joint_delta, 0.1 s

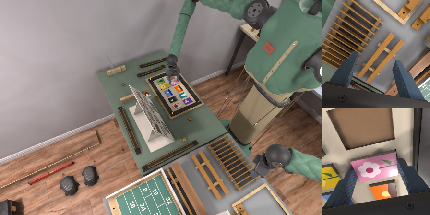R joints 37 81 -88 111 78 -39 -63, 438 -504 28, -1 27 -96, -100 -1 0, 67. L joints 20 78 -33 134 73 -90 -17, 504 408 333, 0 0 -100, 92 39 0, 58. Torso joints 944. Base. Camera 1039 434 1267, -25 -50 -83, -89 45 1

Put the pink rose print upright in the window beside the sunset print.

R500500500500498500502495
